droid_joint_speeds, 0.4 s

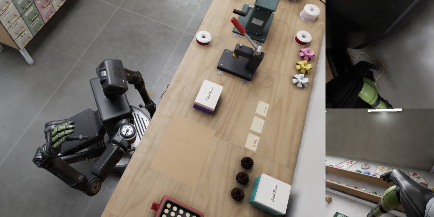R joints 84 140 34 89 118 -66 18, -139 -317 1194, 97 -16 19, -17 11 98, 96, tips 15 -12 123, 21 106 124, 4 106 125, -13 107 122, -28 104 102. L joints 37 13 -120 48 25 -13 -31, 354 123 43, 60 23 -77, 38 76 53, 72, tips 15 12 123, 15 -106 123, 6 -43 74, -10 -41 66, -21 -39 60. Torso joints 5. Camera -4 -720 2062, 19 40 -90, 93 -35 4

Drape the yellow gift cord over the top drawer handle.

[0.00, 0.00, 0.00, -0.01, 0.00, -0.01, -0.01, 0.00, 0.000, 0.000, 0.000, 0.000, 0.000, 0.000, 0.000, 0.000, 0.000, 0.000, 0.000, 0.000, 0.000, 0.000, 0.000, 0.02, 0.20, 0.08, 0.23, -0.14, -0.04, 0.03, 0.16, 0.000, 0.000, 0.000, 0.000, 0.005, 0.000, 0.000, 0.000, 0.000, 0.000, 0.000, 0.000, 0.000, 0.000, 0.000, 0.001]
